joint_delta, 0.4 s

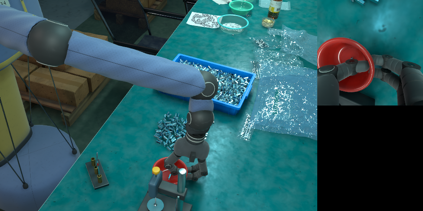R joints 96 17 -124 51 -74 26 104, 979 -268 19, -11 -4 -99, 93 34 -12, 0, tips 0 -12 158, 15 6 160, -15 8 160. Torso joints 620. Camera 1170 -1036 978, -27 72 -64, 93 37 2

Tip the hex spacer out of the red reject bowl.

R527540532583503464540500t500506496i500494497m500495498
